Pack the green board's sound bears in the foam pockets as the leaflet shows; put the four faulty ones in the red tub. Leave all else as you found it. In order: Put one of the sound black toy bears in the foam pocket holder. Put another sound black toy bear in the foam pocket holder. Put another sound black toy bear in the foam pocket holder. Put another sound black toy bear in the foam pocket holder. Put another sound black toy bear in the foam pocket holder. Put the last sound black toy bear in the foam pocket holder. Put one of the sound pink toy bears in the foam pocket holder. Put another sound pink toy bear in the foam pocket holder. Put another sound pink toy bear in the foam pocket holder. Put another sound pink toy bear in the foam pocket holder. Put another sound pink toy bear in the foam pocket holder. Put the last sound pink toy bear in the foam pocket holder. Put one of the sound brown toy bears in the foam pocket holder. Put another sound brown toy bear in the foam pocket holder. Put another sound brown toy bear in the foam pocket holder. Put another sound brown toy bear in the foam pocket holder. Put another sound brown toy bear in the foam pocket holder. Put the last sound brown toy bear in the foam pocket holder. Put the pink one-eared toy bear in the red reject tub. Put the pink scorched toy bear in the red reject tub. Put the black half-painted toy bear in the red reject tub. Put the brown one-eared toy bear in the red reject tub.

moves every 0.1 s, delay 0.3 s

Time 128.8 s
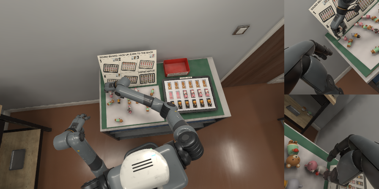C569 R435788367486598514401485505011t517527623i525566625m506544575r487540567e538731311 L409744290500600500494500400096t517513622i529394623m506393625r482393621e445756216

R495500498
R494498498
R493497498
R491497498
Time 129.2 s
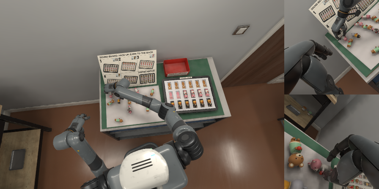C569 R433791367486598514401485505012t517527623i525566625m506544575r487540567e535731310 L409744290500600500494500400096t517513622i529394623m506393625r482393621e445756216

R491498498
R490499498
R490500497t500501500
R490500497
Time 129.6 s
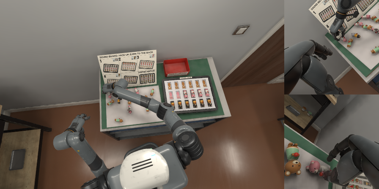C569 R430790366486598514401485504012t517527623i525566625m506544575r487540567e532730310 L409744290500600500494500400096t517513622i529394623m506393625r482393621e445756216

R492499498
R494495498
R497491501500500499500t500497500i500503500
R506485509501500496500t500496500
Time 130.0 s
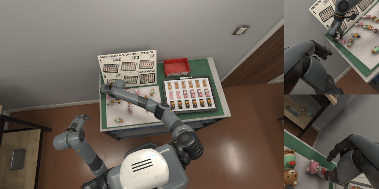C569 R426790365486598514401485504011t516527623i525566625m506544575r487540567e528729310 L409744290500600500494500400096t517513622i529394623m506393625r482393621e445756216

R516482517502500493500i500503500
R517484517502500493500
R512490512501500495500
R505495506
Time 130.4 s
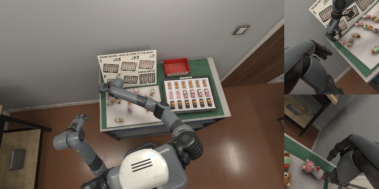C569 R428784368491598516401490504016t516524623i525569625m506544575r487540567e529726312 L409744290500600500494500400096t517513622i529394623m506393625r482393621e445756216

hold
R500500500
hold
R500501499500501500500
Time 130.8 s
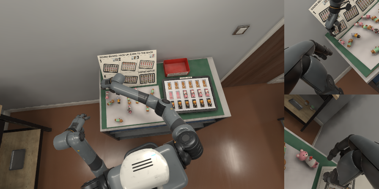C569 R431781371495599517400495504017t516524623i526569625m506544575r487540567e530724314 L409744290500600500494500400096t517513622i529394623m506393625r482393621e445756216

R497505491500507499500
R493510483500513499500
R490513480500515500500
R491515483500513501500
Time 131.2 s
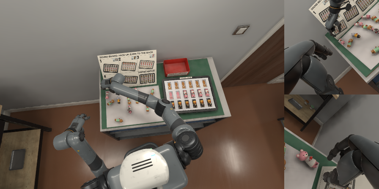C569 R431782370497599517400495508017t516523623i526569625m506544575r487540567e530726313 L409744290500600500494500400096t517513622i529394623m506393625r482393621e445756216

R495518490
R499519497501503500500t501503500i500497500
R500516500t500506500i499495500
R501511501500500500500
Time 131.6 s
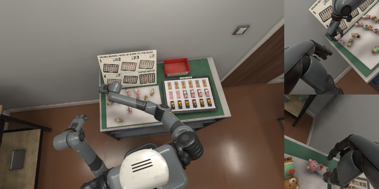C569 R428789363500599517403495526017t516523623i526569625m506544575r487540567e528731307 L409744290500600500494500400096t517513622i529394623m506393625r482393621e445756216

R501505500t500504500i500495500
R500501499t500504500i499495500
Rt500504500i499495500
Rt501502499i500497499
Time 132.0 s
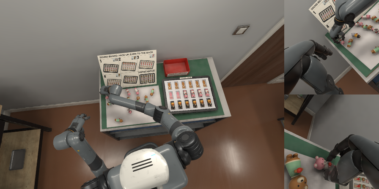C569 R428794364500599517404495526009t517529624i525564625m506544575r487540567e527732306 L409744290500600500494500400096t517513622i529394623m506393625r482393621e445756216

Rt501505498i499494497m500500498r500500498
Rt501509497i499490496m500500497r500500497
R500498500t501510498m500500497r500500497
R500488500m500500497r500500497
R502477500t502509498m500500497r500500497
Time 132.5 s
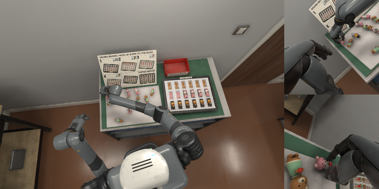C569 R428794364500599517404495526007t517530623i525562625m506544574r487540565e527732306 L409744290500600500494500400096t517513622i529394623m506393625r482393621e445756216

R514464500m500500497r500500497
R530459500m500500497r500500497
R549471500e552506507
R563488499500499500500m500500497r500501497
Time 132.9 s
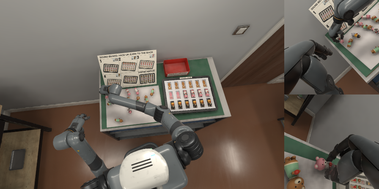C569 R429787363500599517404495526006t516530623i525562624m506544570r487540562e532732308 L409744290500600500494500400096t517513622i529394623m506393625r482393621e445756216

R570498499
R569499499499498500500m500500497
R569499499r500501499
R569500499499499499500
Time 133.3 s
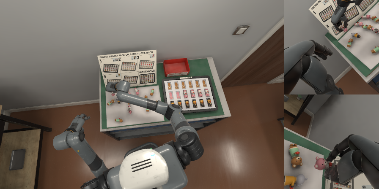C569 R450777363499598518403494525006t516531623i525562624m506544567r487541558e556736308 L409744290500600500494500400096t517513622i529394623m506393625r482393621e445756216

R569500498499499499500t503509497m500501499r500501499
R569499499
R570499499499499499500
R570500499499498499500
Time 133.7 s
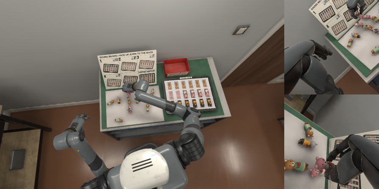C569 R480776363499598518403494524006t516531623i525562624m506544564r487542557e582733301 L409744290500600500494500400096t517513622i529394623m506393625r482393621e445756216

R569500499
R569499499499499500500e541467475
R569499499499499500500e536466474
R569500499e530465475
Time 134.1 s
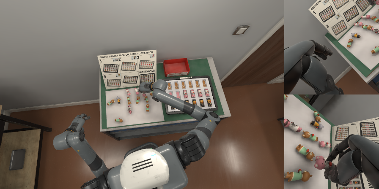C569 R509776362499598518403495522006t517530623i525562624m506545564r486542556e603721292 L409744290500600500494500400096t517513622i529394623m506393625r482393621e445756216

R570499500500499499500e524467477
R569500500e519474476
R564502500499499500500
R558504500
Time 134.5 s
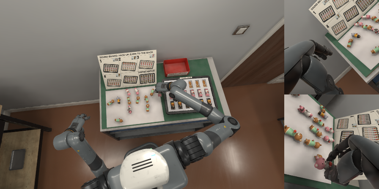C569 R538775361498598517402495520006t517530623i525562624m506545564r486542556e617707281 L409744290500600500494500400096t517513622i529394623m506393625r482393621e445756216

R543507500
R527510500
R512508500500500499500
hold
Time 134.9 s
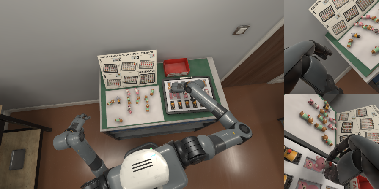C569 R564776361498598517402495519006t517530623i525562624m506545564r486542556e620703272 L409744290500600500494500400096t517513622i529394623m506393625r482393621e445756216

R500500500
hold
R501501500
R502506501500502500500
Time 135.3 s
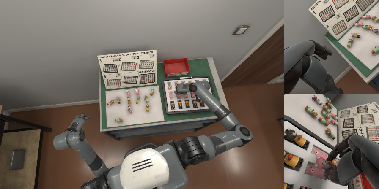C569 R568779361498599517402495519006t517530623i525562624m506545564r486542556e620704272 L409744290500600500494500400096t517513622i529394623m506393625r482393621e445756216

R502512501500503500500
R502515501500503500500
R501514500500502500500t501507499i499493498
R500510500t501502500i500498500
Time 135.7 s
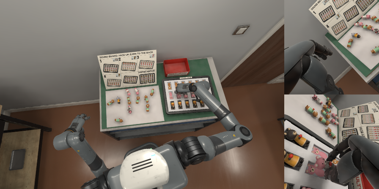C569 R569780361499599517402495520006t517530623i525562624m506545564r486542556e620705272 L409744290500600500494500400096t517513622i529394623m506393625r482393621e445756216

R500505500t500499500i500501500
Ri500501500
Rt500498500i500502500
Rt500498500i500502500
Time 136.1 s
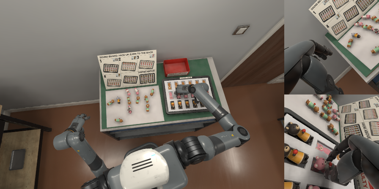C569 R569786362499599517403495523007t516530623i525563625m506545564r486542556e619708272 L409744290500600500494500400096t517513622i529394623m506393625r482393621e445756216

Rt500494500i500506500m500500502r500499502
R500500500i500506500m500499506r500499505
Rt500495500m500500506r500500506
Ri500502500m500500506r500499506
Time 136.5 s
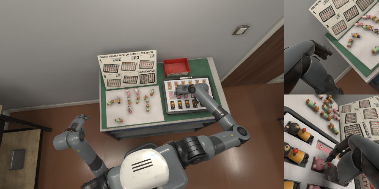C569 R569786361499599517403495523011t516527623i525565625m506545564r486542556e619708272 L409744290500600500494500400096t517513622i529394623m506393625r482393621e445756216

R500498500i500501500m500500505r500499505
R499490500i500501500m500500504r500499504
R496481500t501503500i500497500m500500503
R481478503t501504500i500495500e502488508
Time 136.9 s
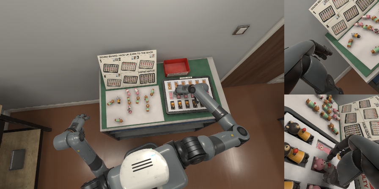C569 R569786362499599517403495523019t516522623i526570625m506544571r487541563e619708272 L409744290500600500494500400096t517513622i529394623m506393625r482393621e445756216

R462481507499498500500e497492519
R447490512497494500500t500501500
R440501514496492500500t500504500i500495499m500500499r500500499
R436506514495491500500t500499501i500499500m500499500r500500501
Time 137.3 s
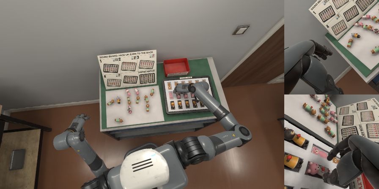C569 R564778362499599517403495522015t517525623i525567625m506544575r487540566e619704275 L410744290500600500494500400096t517513622i529394623m506393625r482393621e445756216

R436506513495490499500t500502500i500496499m500500499r500499500
R436505513496490499500i500502500m500500501r500500501
R436505513496490499500t500501500
R436505513496490499500
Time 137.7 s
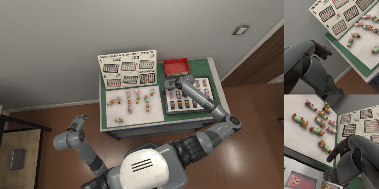C569 R538779368498599510401497511011t517526624i525564625m506544575r487540567e608713293 L409744290500600500494500400096t517513622i529394623m506393625r482393621e445756216

R437505513496490499500
R441505512497492499500
R449504510498495499500
R463503507
